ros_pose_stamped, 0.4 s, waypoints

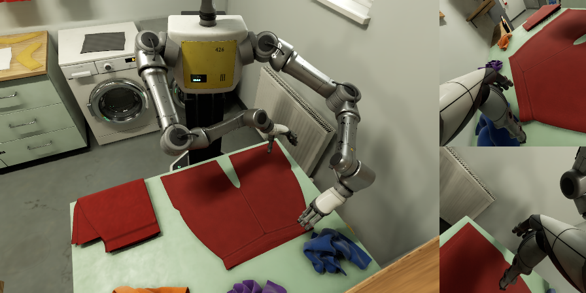R 328 324 911, 23 22 -95, -22 96 17, 104, tips 9 -10 133, 25 112 135, 6 113 135, -11 113 131. L 671 352 898, 0 0 -100, -44 90 0, 104, tips 9 10 133, 25 -112 135, 6 -113 135, -11 -113 131. Base. Camera 1029 -96 1748, -65 12 -75, 13 99 5
right_pose: {position: {x: 0.3284, y: 0.3237, z: 0.9110}, orientation: {x: -0.097, y: 0.982, z: 0.100, w: 0.125}}
right_gripper: {position: 0.1037}
right_thumb: {thumb_x: 0.0088, thumb_y: -0.0100, thumb_z: 0.1331}
right_index: {index_x: 0.0249, index_y: 0.1123, index_z: 0.1349}
right_middle: {middle_x: 0.0065, middle_y: 0.1127, middle_z: 0.1353}
right_ring: {ring_x: -0.0114, ring_y: 0.1132, ring_z: 0.1313}
left_pose: {position: {x: 0.6708, y: 0.3523, z: 0.8977}, orientation: {x: 0.224, y: -0.975, z: 0.001, w: 0.003}}
left_gripper: {position: 0.1037}
left_thumb: {thumb_x: 0.0088, thumb_y: 0.0100, thumb_z: 0.1331}
left_index: {index_x: 0.0249, index_y: -0.1124, index_z: 0.1349}
left_middle: {middle_x: 0.0065, middle_y: -0.1126, middle_z: 0.1353}
left_ring: {ring_x: -0.0114, ring_y: -0.1132, ring_z: 0.1313}
base: {forward: 0.0000, left: 0.0000, turn_left: 0.000}

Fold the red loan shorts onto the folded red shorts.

right_pose: {position: {x: 0.2541, y: 0.3305, z: 0.8878}, orientation: {x: -0.012, y: 1.000, z: 0.001, w: -0.002}}
right_thumb: {thumb_x: 0.0088, thumb_y: -0.0085, thumb_z: 0.1336}
right_index: {index_x: 0.0249, index_y: 0.1107, index_z: 0.1354}
right_middle: {middle_x: 0.0065, middle_y: 0.1112, middle_z: 0.1353}
right_ring: {ring_x: -0.0114, ring_y: 0.1116, ring_z: 0.1313}
left_pose: {position: {x: 0.6706, y: 0.3518, z: 0.8965}, orientation: {x: 0.224, y: -0.975, z: 0.001, w: 0.002}}
left_thumb: {thumb_x: 0.0088, thumb_y: 0.0085, thumb_z: 0.1336}
left_index: {index_x: 0.0249, index_y: -0.1109, index_z: 0.1354}
left_middle: {middle_x: 0.0065, middle_y: -0.1111, middle_z: 0.1353}
left_ring: {ring_x: -0.0114, ring_y: -0.1117, ring_z: 0.1313}
base: {forward: 0.0001, left: 0.0000, turn_left: 0.000}
